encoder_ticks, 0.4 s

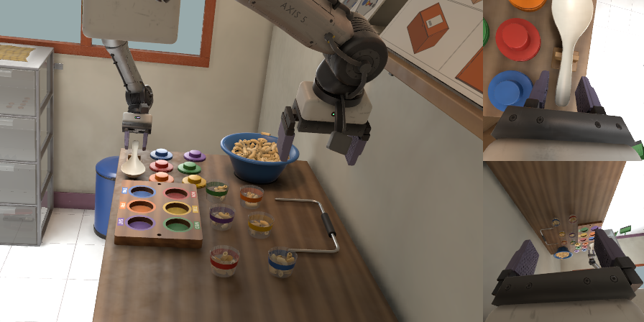R joints 46 113 -70 123 113 -60 -84, 255 -506 472, 2 31 -95, -100 7 0, 94. L joints -22 54 -29 53 -58 62 26, 82 529 43, -7 -64 -77, -99 11 1, 46. Torso joints 630. Base. Camera -78 -1245 775, 26 88 -39, 96 -23 13
2572,3339,1252,3446,3331,1363,1097,94,1803,2663,1719,2652,1384,2748,2340,46,630,0,0,2048

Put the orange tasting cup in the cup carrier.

2572,3339,1252,3446,3331,1362,1096,94,1666,2767,1773,2850,1450,2659,2400,46,630,0,0,2048
